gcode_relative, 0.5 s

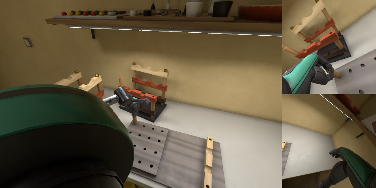R 464 -92 423, 0 0 -100, 100 0 0, 96, tips 15 -12 123, 21 106 124, 4 106 125, -13 107 122, -28 104 102. L 347 571 107, 2 3 -100, -74 -67 -3, 5, tips 15 -35 125, 24 -54 126, 6 -58 126, -10 -41 65, -22 -39 59. Base. Head 56 33. Camera 58 74 616, 47 69 -55, 82 -57 -1

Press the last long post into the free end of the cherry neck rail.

T2 G91 G1 X0.9 Y-0.5 Z18.8 A0.0 B0.0 C0.0 S0.0
T2 M100 (thumb) 1.0 -4.6 -2.4
T2 M100 (index) -1.1 0.9 -1.4
T2 M100 (middle) 0.1 2.5 -1.8
T2 M100 (ring) 0.1 0.0 -3.2
T2 M100 (little) 0.3 0.0 -3.2
